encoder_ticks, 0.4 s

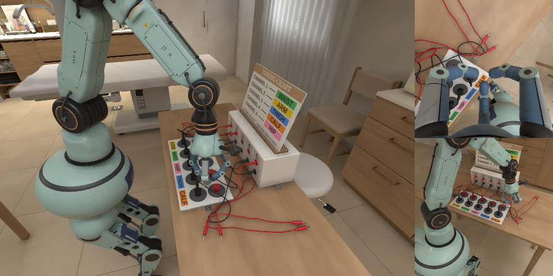R joints 32 14 117 -14 37 151, 331 -280 158, -4 -24 -97, -99 -13 7, 21, tips 0 -18 133, 16 9 133, -16 9 132. Torso joints 272. Base. Camera 232 -704 612, 18 80 -57, 97 -24 -2
2415,2206,3382,1885,2473,3767,21,0,-18,133,16,9,133,-16,9,132,272,0,0,2048

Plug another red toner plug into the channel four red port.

2434,2359,3356,1734,2433,3931,21,0,-19,132,16,9,133,-15,9,132,272,0,0,2048
